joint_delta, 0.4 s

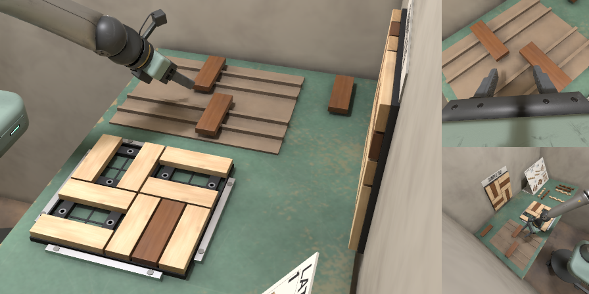R joints 41 31 63 118 -163 -12 -61, 556 207 105, 42 59 -69, 82 -58 0, 62. Torso joints 405. Camera 954 -769 765, -23 74 -64, 96 29 -1

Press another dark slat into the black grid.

R424565440398556355300500
